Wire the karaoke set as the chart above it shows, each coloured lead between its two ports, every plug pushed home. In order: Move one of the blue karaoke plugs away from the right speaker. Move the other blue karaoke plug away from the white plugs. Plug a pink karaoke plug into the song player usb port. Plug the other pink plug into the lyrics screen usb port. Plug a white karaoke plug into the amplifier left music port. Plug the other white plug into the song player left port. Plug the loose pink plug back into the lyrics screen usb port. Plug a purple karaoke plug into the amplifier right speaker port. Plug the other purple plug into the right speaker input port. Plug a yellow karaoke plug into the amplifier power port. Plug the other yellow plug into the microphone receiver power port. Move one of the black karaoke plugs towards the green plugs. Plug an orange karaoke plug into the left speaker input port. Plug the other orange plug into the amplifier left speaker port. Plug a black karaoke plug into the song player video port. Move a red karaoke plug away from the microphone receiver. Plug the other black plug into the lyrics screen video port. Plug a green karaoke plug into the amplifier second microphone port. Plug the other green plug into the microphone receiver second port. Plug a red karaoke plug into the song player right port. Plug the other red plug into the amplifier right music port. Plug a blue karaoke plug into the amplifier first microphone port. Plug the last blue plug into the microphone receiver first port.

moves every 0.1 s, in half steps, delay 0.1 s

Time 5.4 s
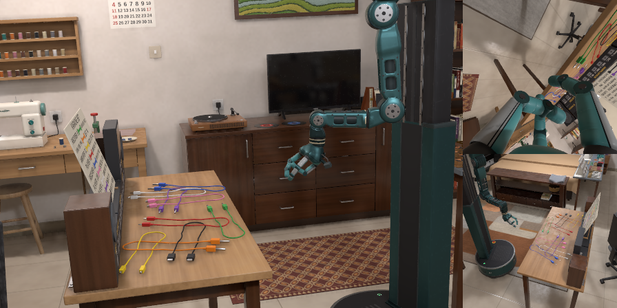C513 R551633732433573489428432487037t500530606i522513653m478513653e641573720

hold
hold
B506500496
B518500488
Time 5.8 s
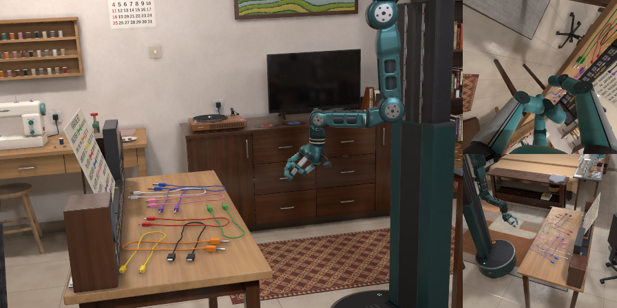C513 R551633733433573488428432487037t500530606i522513653m478513653e641573720

B531499478
B542499470
R487510492 B552498465
B560498460
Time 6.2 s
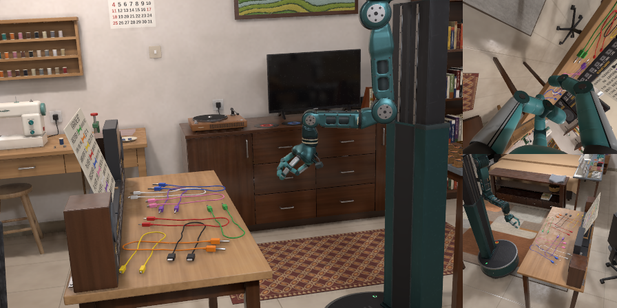C513 R544632734432573491428431491037t500530606i522513653m478513653e630573716

B565497453
B566497453
B565497456
R509500536 B561498460
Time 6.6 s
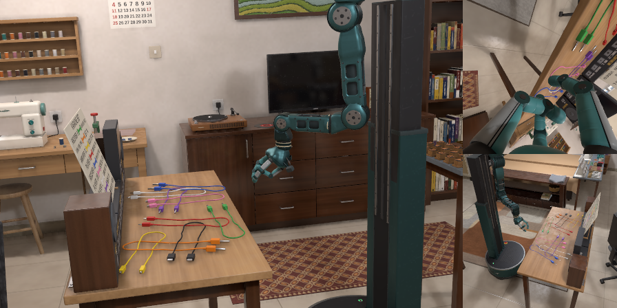C513 R519634733432574501426432498037t500530606i522513653m478513653e603573710

B555498464
B547498469
B537499476
R503498483 B525499486
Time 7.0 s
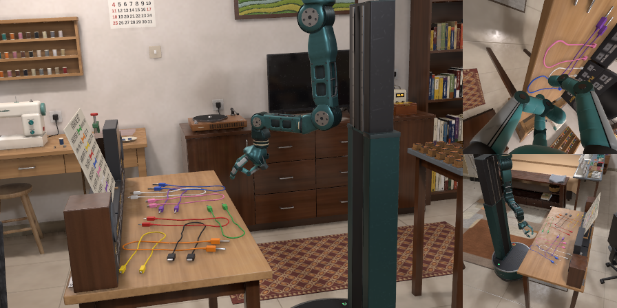C513 R496634747433574508427432510037t500530606i522513653m478513653e578573707

R506498488 B512500493
B507500497
B512500497
B524500495
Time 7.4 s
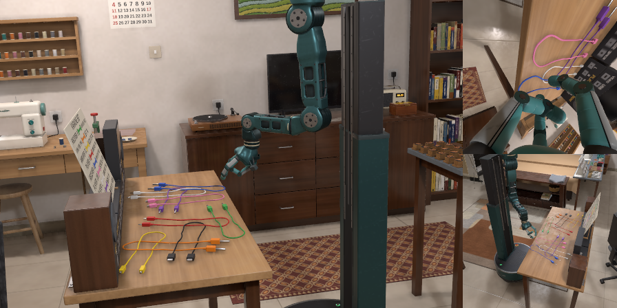C513 R490633746433573511427432511037t500530606i522513653m478513653e570573707

B537500493
B547499491
B555499488
B562499488
